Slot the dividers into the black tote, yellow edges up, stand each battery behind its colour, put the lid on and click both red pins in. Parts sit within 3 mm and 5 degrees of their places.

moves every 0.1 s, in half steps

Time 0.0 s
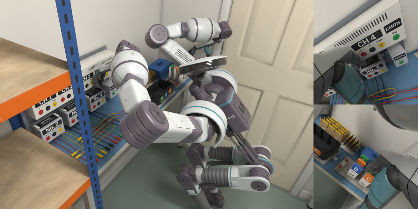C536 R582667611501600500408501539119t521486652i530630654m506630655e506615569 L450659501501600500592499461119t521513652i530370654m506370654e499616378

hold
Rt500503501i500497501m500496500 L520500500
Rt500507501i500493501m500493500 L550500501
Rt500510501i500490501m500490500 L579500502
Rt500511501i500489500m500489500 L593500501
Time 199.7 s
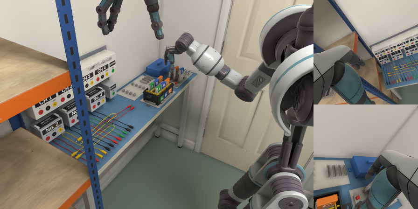C536 R528674597492599506469492595046t522509653i522597655m508555593e637667523 L489550397501600500596500473119t521514652i530370654m506370654e570472290

R524498536498538500500t500511500
R525498534498540502500t500501500i500496500
R526498536498540502500t500506500i501489499m500500498
R526498536498538500500t499500500i499500500m500500501
R526496536496538500500i500502500m500500501
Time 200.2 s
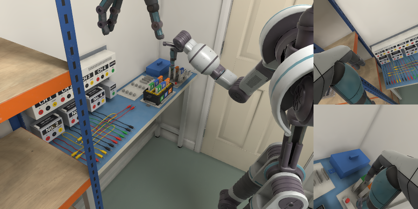C536 R535674607493600506507495600034t521519654i522591655m508555592e629669521 L489550397501600500596500473119t521514652i530370654m506370654e570472290

R526496536496538502500t500502500i499505500e467492509
R524496536498538502500
R526496536498538500500
R525498534496538500500i500501500
R525498534496538500500
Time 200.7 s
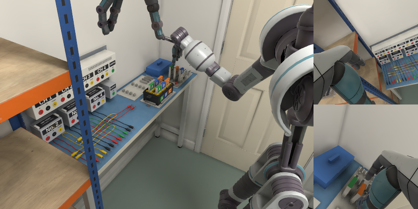C536 R542673616492600505540499592034t521521653i522595655m508555593e620667523 L489550397500600500596500473119t521514652i530370654m506370654e570472290

R523498532498536500500
R514498521500522500500
hold
hold
hold
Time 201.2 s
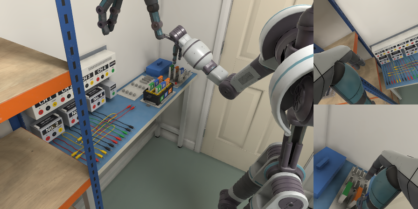C536 R544673619493600505552499586034t522521653i522595655m508555593e615665524 L489550397501600500596499473119t521514652i530370654m506370654e570472290

R502530500500500500500
R504560502
R504570502e516516482
R502552502t500502500i500498500
R500528500t500505500i500495500
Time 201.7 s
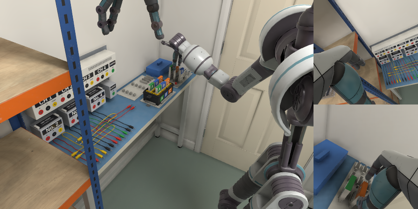C536 R545685619493600505552500586033t522522654i522595655m508555593e617668521 L489550397501600500596500473119t521514652i530370654m506370654e570472290

R500512498t500505500
Rt500505500i500495500
Rt500505500i501495500
Ri501495500
Rt500503499i500496499m500500499
Rt501509498i501491498m500500496
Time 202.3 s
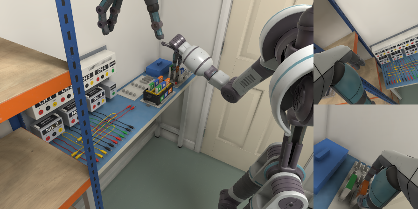C536 R545686619493600505552499586026t522526654i522589655m508555593e618668520 L489550397501600500596499473119t521514652i530370654m506370654e570472290

Rt501516497i502485497
R500496500t501517497i502485497m500500496
R500480500i502484497m500500496
R500458500t501517497m500500496
R500430500m500500496
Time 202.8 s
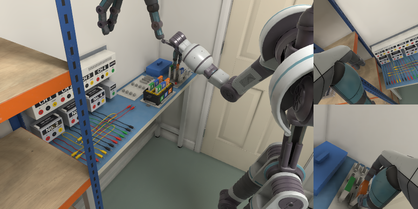C536 R545680619493600505552499586024t522528653i522588655m509555586e617668521 L489550397501600500596499473119t521514652i530370654m506370654e570472290

R500410500m500500496
R498396498e484468538
R495400492m500500496e484468538
R483414471
R469438445m500501497
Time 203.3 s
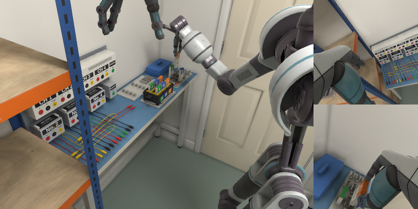C536 R543656615492600505552499585024t522528653i522589655m509555580e613661529 L489550397501600500596499473119t521514652i530370654m506370654e570472290

R456466424e431520454
R451490412e401540409
R447508405e393544390
R445508405e405534395
R447508407e418524399
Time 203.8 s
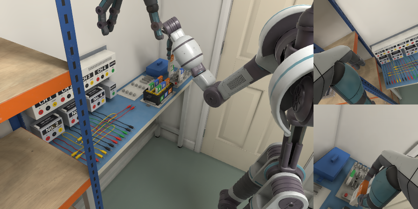C536 R532654595492600505552500586024t522528653i522589655m509556579e592669509 L489551397501600500596499473119t521514652i530370654m506370654e570472291

R447506409e429516406
R452506414500502498500e442510415
R459510426e455508428
R474504456e474504456
R490502483
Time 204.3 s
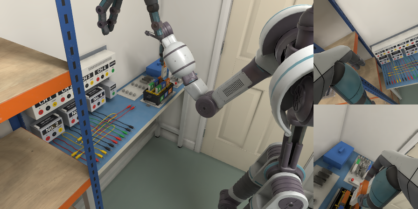C536 R520655575493600506552499585024t522528653i522589655m509556579e578672489 L489550397501600500596499473119t521514652i530370654m506370654e570472290

hold
hold
hold
hold
R498524500
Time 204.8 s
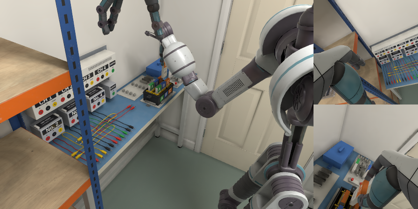C536 R521655575493600505552499585024t522528653i522589655m509556579e578672489 L489550397501600500596500473119t521514652i530370654m506370654e570472290

R498548502
R500562502
R500558502500502502500
R500564500
R500568498
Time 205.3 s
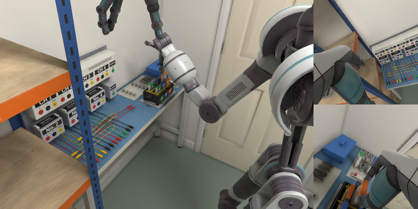C536 R520671575493600505553500585024t522528653i522589655m509556579e582676483 L489550397501600500596500473119t521514652i530370654m506370654e570472290

R502570500e528518481
R500566500
R500550500
R500530500t502516496m500500499
R500514500
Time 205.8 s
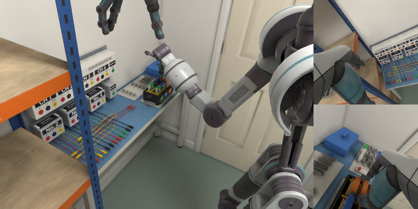C536 R521684575493600505553500585024t522528653i522589655m509556579e588679479 L489550397501600500596500473119t521514652i530370654m506370654e570472290

hold
R500500500
hold
Rt501512498i501488498
Rt500504499i500496499
Rt500499500i500501500
hold
Rt500499500i500501500
hold
Rt500497500i500503500
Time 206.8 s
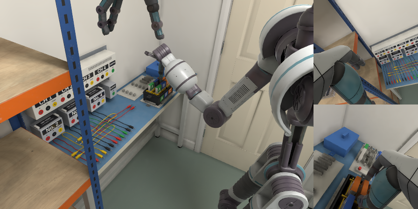C536 R521685575492600505553500585028t522526653i522591655m509556578e588679478 L489550397501600500596499473119t521514652i530370654m506370654e570472290

Rt500496500i499504500
hold
Ri500501500m500499504
R500498500m500500507
R500484500m500501508
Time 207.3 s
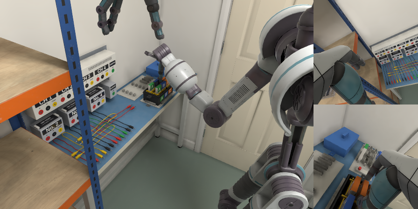C536 R521684575492600505553500585033t522522653i522594655m509555583e588679478 L489550397501600500596499473119t521514652i530370654m506370654e570472290

R500468504t500499500i500501500m500500508
R508450523m500499506
R517446549m500499505
R526464578m500499504e498480564
R534490599
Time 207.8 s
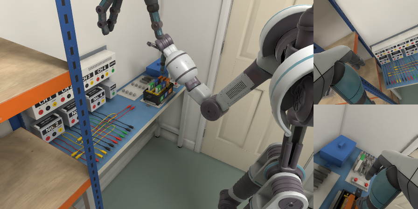C536 R524674587493600505553500585033t521521653i522595655m509554592e585676487 L489550397501600500596500473119t521514652i530370654m506370654e570472290

R537504609500498500500
R537504609
R536504607
R536504607
R534504601e516472561
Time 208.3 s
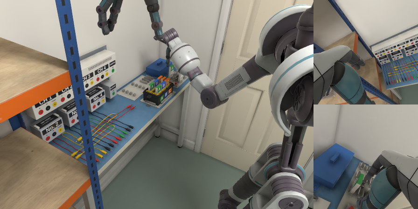C536 R533675615493600504552500585033t521521653i522595655m509554593e587669504 L489550397501600500596500473119t521514652i530370654m506370654e570472290

R529506588502500500500e515476555
R517504553
R506502520
R500500500
hold
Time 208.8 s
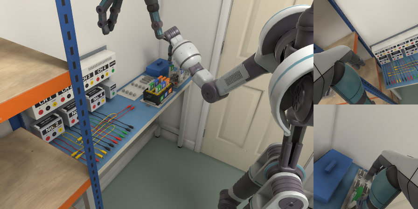C536 R536676624493600505552500585033t521521653i522595655m509554593e589666512 L489550397501600500596500473119t521514652i530370654m506370654e570472290

hold
hold
hold
hold
hold
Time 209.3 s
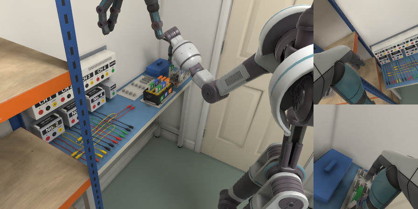C536 R536676624493600505552500585033t521521653i522595655m509554593e589666512 L489550397501600500596499473119t521514652i530370654m506370654e570472290

hold
R498518498
R496536498
R496548498
R498544500t500502500i500498500
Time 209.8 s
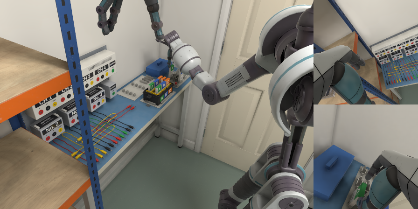C536 R536683624493600505552500585033t521521653i522595655m509554593e590667510 L489550397501600500596499473119t521514652i530370654m506370654e570472290

R500530500t500505500i500495500
R500514500
Rt500504500i501495500
Rt500504500i501495500
Rt500499500i501495500
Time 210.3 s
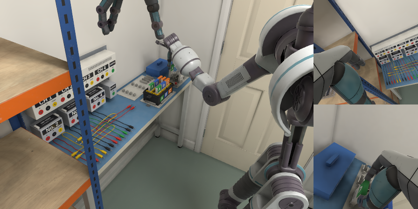C536 R536686624493600505552500585026t522526653i522589655m509554593e590668509 L489550397501600500596500473119t521514652i530370654m506370654e570472290

Rt500503499i500497499
Rt501509498i501492498m500500497
Rt501517497i501487497m500499496
Ri502486497
Rt501516497i502485497m500500496
R502498500m500500496
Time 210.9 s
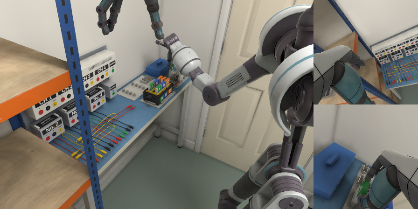C536 R536686624493600505552500585023t522527653i522588654m509554588e590668509 L489550397501600500596499473119t521514652i530370654m506370654e570472290

Rm500500496
R500498500m500500496
hold
Rm500500496
hold
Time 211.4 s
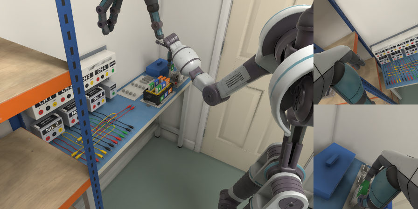C536 R536686624493600505552500585023t522527653i522588654m509554582e590668509 L489550397501600500596499473119t521514652i530370654m506370654e570472290

R500488500m500501497
R500468500
R500440500
R500416498m500501498
R500398496500498500500
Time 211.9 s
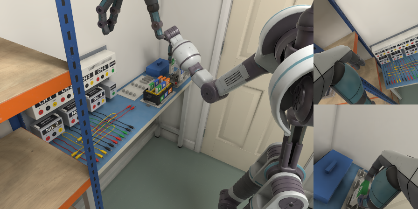C536 R536672624493600505552499585024t522527653i522588654m509555579e588666511 L489550397501600500596499473119t521514652i530370654m506370654e570472290

R497392494e483468532
R490404479
R479428450
R468462419e458508458
R459484406e432516416
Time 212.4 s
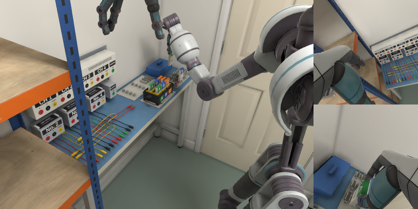C536 R531653612492600505551499586024t522527653i522588654m509555578e582662512 L490550398501600500596499473119t521514652i530370654m506370654e570472291

R456498398e426516399
R454504396500502498500
R458506398
R458508400
R458506400
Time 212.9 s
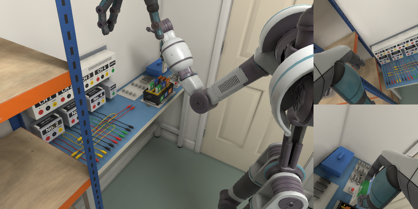C536 R520654585493600506552499585024t522527653i522588654m509555578e571667489 L489550397501600500596499473119t521514652i530370654m506370654e570472290

R456506398
R456506396e488512439
R456506396e488510439
R458506400e488506441
R459504406e491506451
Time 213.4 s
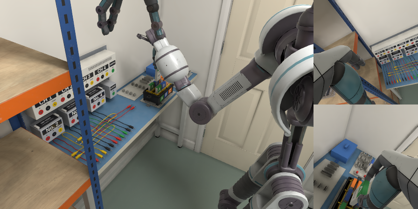C536 R510654559493600506552498585024t522527653i522588654m509555578e568671473 L489550397501600500596499473119t521514652i530370654m506370654e570472290

R471504430e495504466
R487504467e496500484
R495502492e498496496
Re498498502
R500504502498500500500t503516497
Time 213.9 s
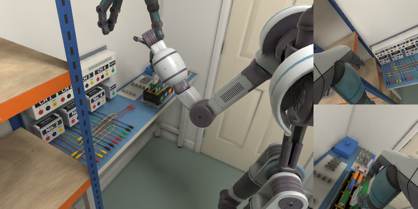C536 R507655552493600506552499585024t522527653i522588654m509555578e567671468 L489550397501600500596499473119t521514652i530370654m506370654e570472290

R500514500498500500500e506504503
R496534498498502500500e518510504
R498556498e531518505
R498562500e534520503
R500560502498500500500e529518493
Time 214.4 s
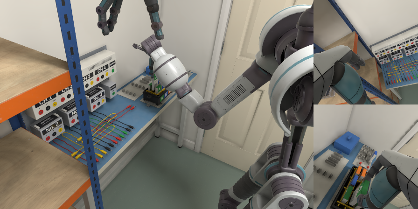C536 R506666552493600505553500585024t523527653i522588654m509555578e573674469 L489550397501600500596499473119t521514652i530370654m506370654e570472290

R500564502e531516491
R502570500e538520496
R500568500e536518495
R500558500e525514490
R500540500t501515497
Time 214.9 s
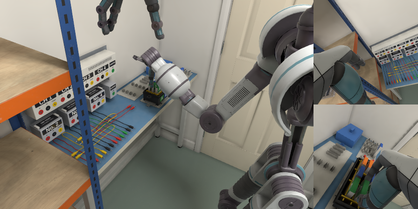C536 R506683552494600504553500585024t523527653i522588654m509555578e580678467 L489550397501600500596500473119t521514652i530370654m506370654e570472290

R500522500
R500508500
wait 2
R500500500t500508499i501492499
Rt501500500i500499500
Rt500499500i500501500
hold
Rt500499500i500501500
Ri500501500
Rt500497500i500503500
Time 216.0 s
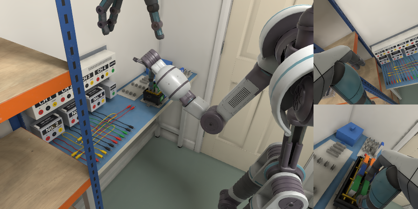C536 R506685552493600504553500585028t523525653i522591654m509555578e581679466 L489550397501600500596499473119t521514652i530370654m506370654e570472290

hold
Ri500501500
Rm500499502
R500490500t499499500i499501500m500499507
R500476500m500498509
R509458511t499498500i500503500m500499509
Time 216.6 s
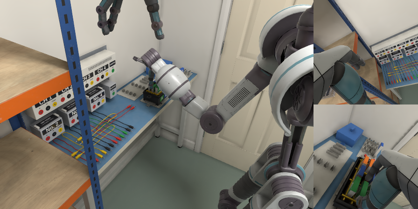C536 R506682552493600504553500585031t522522653i522593654m509554584e581679467 L489550397501600500596499473119t521514652i530370654m506370654e570472290

R525446532i500502500m500500508
R544452556t499499500
R560476577500500500500e523500552
R569498588502500500500m500501502e537506555
R571504592e541506552
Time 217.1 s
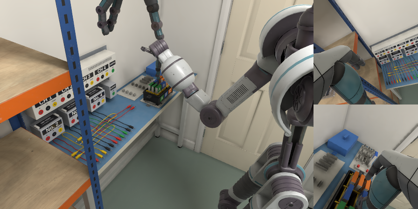C536 R518674567493600504553500585034t521521653i522595654m509554592e584678478 L489550397501600500596499473119t521514652i530370654m506370654e570472290

R571502590e539502550
R571500590
R571502590
R571502592502498500500
R571504592
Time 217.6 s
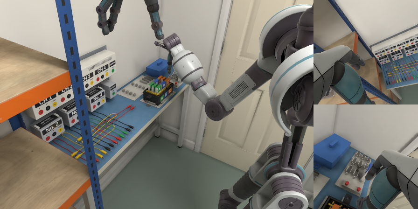C536 R536675591493600504552500585034t521521653i522595654m509555593e593677491 L489550397501600500596500473119t521514652i530370654m506370654e570472290

R571504592e539494552
R569502588e539492550
R564502584e535490547
R548500564502500502500e525490534
R525500530
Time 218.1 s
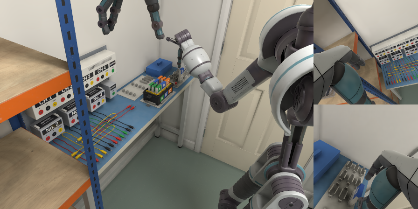C536 R553676613493600504552500585034t521521653i522595654m509555593e601675504 L489550397501600500596500473119t521514652i530370654m506370654e570472290

hold
hold
hold
hold
hold
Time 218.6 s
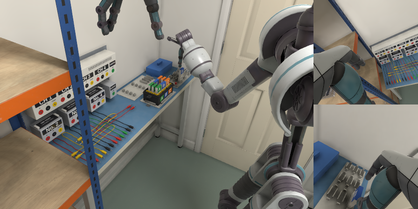C536 R553676614493600505552500585034t521521653i522595654m509555593e601675504 L489550397501600500596499473119t521514652i530370654m506370654e570472290

R500502502
hold
R500502500
hold
hold
R498518498
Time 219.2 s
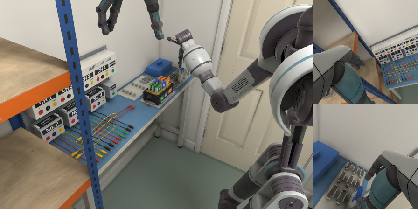C536 R553676614493600505552500585034t521521653i522595654m509555593e602675504 L489550397501600500596499473119t521514652i530370654m506370654e570472290

R498536498
R498548498
R500542500t500502500i500499500
R500528500t500505500i500496500
R500514500
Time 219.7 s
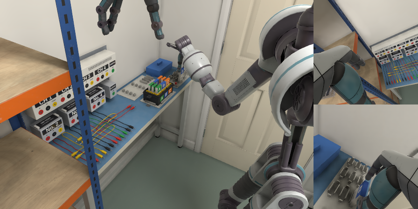C536 R553686614493600505552500585032t521522653i522594654m509555593e603677500 L489550397501600500596499473119t521514652i530370654m506370654e570472290

Rt500504500i500496500
Rt500504500i500496500
Ri501496500
Rt500499500i500499500
Rt500505499i500495499m500500499
Rt501511498i501489498m500499496
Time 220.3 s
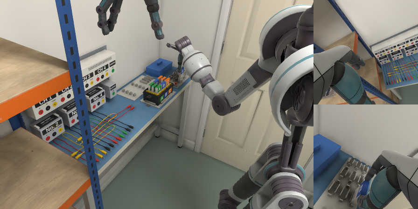C536 R553686614493600505552500585027t521525653i522590655m509555593e603677500 L489550397501600500596499473119t521514652i530370654m506370654e570472290

R500496500t501517497i502485497
R500480500m500500496
R500456500t501517497i502485497m500500496
R500428500i502484497m500500496
R500408498m500500496e485478536
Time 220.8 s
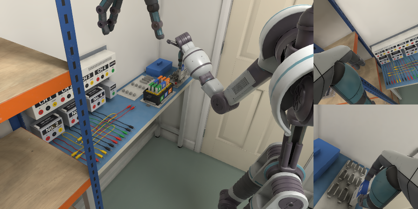C536 R553678614493600505552499585023t521528653i522588654m509554587e601675502 L489550397501600500596499473119t521514652i530370654m506370654e570472290

R500396498m500500496
R495398492
R477416472m500500496e431478497
R457440448e392486448
R439472426e379492413
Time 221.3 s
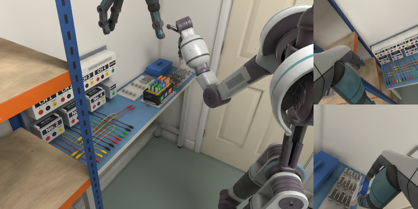C536 R549655609492600505552500585023t521528653i522588654m509554581e587670504 L490550398500600500596500473119t521514652i530370654m506370654e570472291

R432492416m500501498e413498414
R431504414
R434506416
R434508416
R432506416
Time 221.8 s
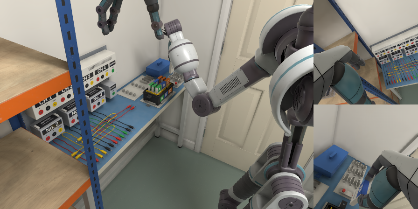C536 R533654589492600505552499585024t521528653i522588654m509555579e573670485 L489550397501600500596499473119t521514652i530370654m506370654e570472290

R430504416
R430504416e475500450
R436504422e479498454
R445504433e491500473
R466500459e497500490
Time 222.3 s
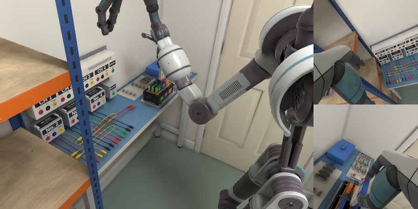C536 R515655565493600506552499585024t521528653i522588654m509555579e568670472 L489550397501600500596499473119t521514652i530370654m506370654e570472290

Re502502502
hold
R500500502
R500506500
R500528500
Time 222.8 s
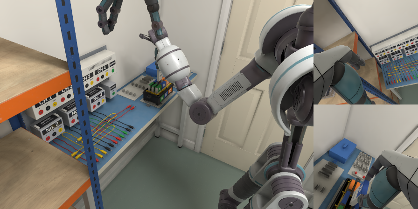C536 R514655564493600505552499585024t521528653i522588654m509555579e568671472 L489550397501600500596499473119t521514652i530370654m506370654e570472290

R498554500498502500500
R498568500e531520489
R500566502e538522496
R502570502e537522492
R502572500e540522496
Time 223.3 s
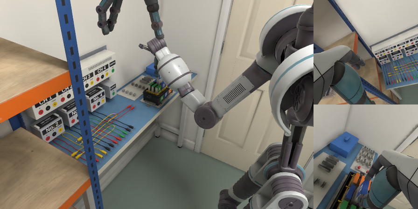C536 R513672564493600504553500585024t521528653i522588654m509555579e575675469 L489550397501600500596499473119t521514652i530370654m506370654e570472290

R500556498e534518501
R500534500
R498516500
hold
hold
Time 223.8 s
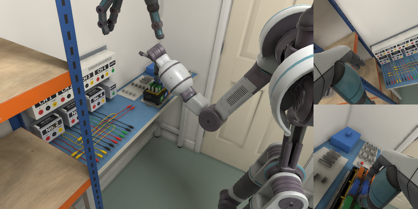C536 R513680564493600505553500585024t521528653i522588654m509555579e580678469 L489550397501600500596499473119t521514652i530370654m506370654e570472290

hold
Rt501508499i501492499
Rt499500500i500499500
Rt500499500i500501500
hold
Rt500499500i500501500
Ri500501500
Rt500496500i499504500
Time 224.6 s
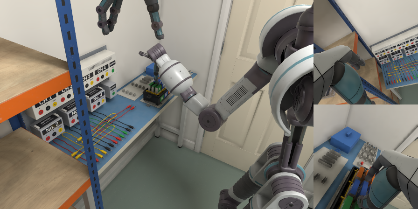C536 R513680564493600505553500585028t521525653i522591655m509555579e580678469 L489550397501600500596499473119t521514652i530370654m506370654e570472290

Rm500500501
Ri500502500m500499507
Rm500498509
R502492500m500499509
R506476497m500500507
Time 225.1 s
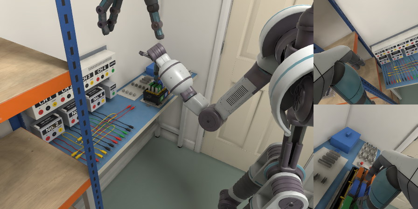C536 R514679564493600505553500585032t521522653i522594655m509553588e580678469 L489550397501600500596499473119t521514652i530370654m506370654e570472290

R511458493m500501505
R517442488
R515450489
R508474495
hold
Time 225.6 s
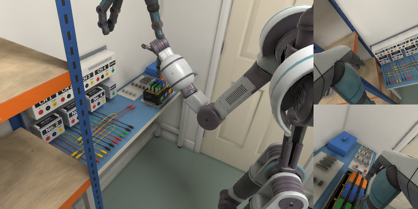C536 R517669562493600505553500585032t521522653i522594655m509554592e578677470 L489550397501600500596499473119t521514652i530370654m506370654e570472290

R500502500m500500501
R500500500
Rt500499500i500502500
Rt500492502i501511502m499501514
Rt500479502i504523502m498512538
